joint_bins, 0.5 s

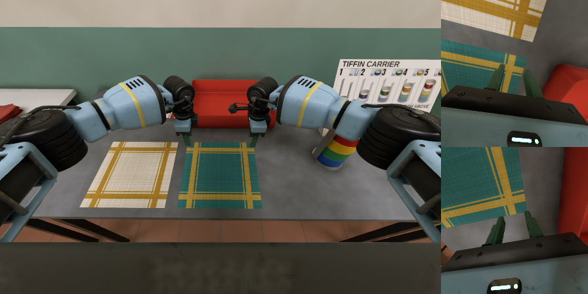R joints 99 18 -92 64 -98 81 -43, 592 -123 61, 0 0 -100, 100 0 0, 42. L joints 98 18 -88 64 -101 83 -43, 595 124 64, 1 1 -100, 100 -1 1, 41. Torso joints 454. Base. Head 0 52. Camera 160 0 562, 62 0 -79, 0 -100 0

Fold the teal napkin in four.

124 126 127 123 126 123 126 97 124 126 126 124 126 123 126 95 128 128 128 128 128 128
